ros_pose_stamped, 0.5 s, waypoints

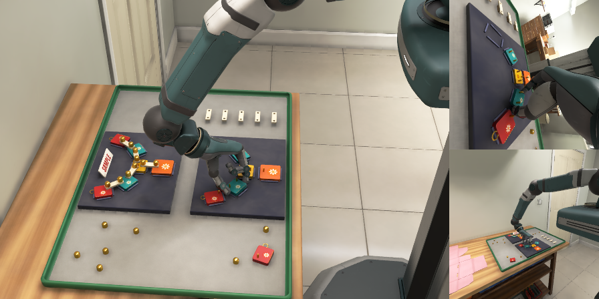R 464 120 39, -31 24 -92, -76 -65 9, 21, tips 14 22 124, 15 72 126, 7 44 68. Base. Camera 392 1045 945, 8 -75 -66, -100 -10 -1
pose: {position: {x: 0.4640, y: 0.1203, z: 0.0386}, orientation: {x: -0.887, y: 0.417, z: 0.195, w: 0.041}}
gripper: {position: 0.0214}
thumb: {thumb_x: 0.0143, thumb_y: 0.0221, thumb_z: 0.1242}
index: {index_x: 0.0154, index_y: 0.0725, index_z: 0.1258}
middle: {middle_x: 0.0066, middle_y: 0.0444, middle_z: 0.0676}
base: {forward: 0.0000, left: 0.0000, turn_left: 0.000}

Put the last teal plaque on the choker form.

pose: {position: {x: 0.4661, y: 0.1205, z: 0.0375}, orientation: {x: -0.887, y: 0.417, z: 0.195, w: 0.041}}
gripper: {position: 0.0198}
thumb: {thumb_x: 0.0140, thumb_y: 0.0219, thumb_z: 0.1239}
index: {index_x: 0.0154, index_y: 0.0724, index_z: 0.1259}
middle: {middle_x: 0.0066, middle_y: 0.0444, middle_z: 0.0678}
